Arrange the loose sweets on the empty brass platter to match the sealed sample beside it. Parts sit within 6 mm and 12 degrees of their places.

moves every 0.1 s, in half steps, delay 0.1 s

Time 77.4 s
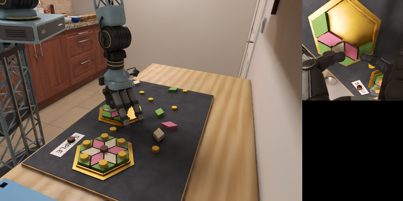C527 R473605436500600500561500421034t500470658i530622659m500528660r470623658e440429462

R621484468500522500500i500501499
R637490467500524500500
R638496468500524500500
R629502470499524498500e552562509
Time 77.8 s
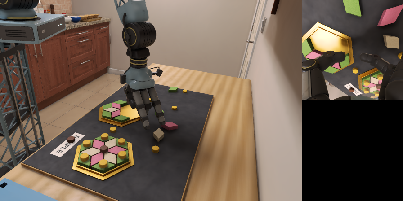C527 R496602430500600500549501413034t500470658i530625657m500528660r470625657e448434467

R616508472499522498500
R587516476499516498500
R561520485499510498500
R530514493
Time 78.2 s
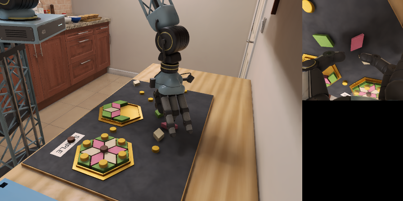C527 R519603425499600501535501406034t500470658i530625657m500528660r470625657e458447469

hold
hold
hold
R500516500499502498500
